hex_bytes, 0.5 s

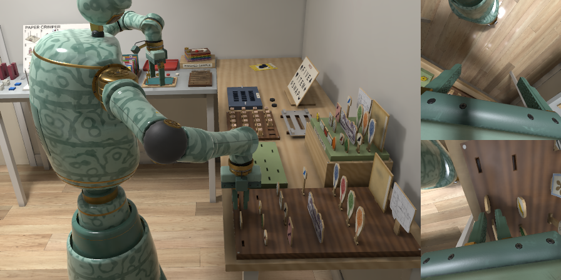R 70 715 945, 0 100 0, 100 0 0, 18. L -226 528 1540, 0 100 0, -42 0 91, 110. Base. Camera 748, -1 47 88, 100 2 0

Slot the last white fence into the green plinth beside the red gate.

6187F28987ED7EE7FFD60800800800800800800000800800800
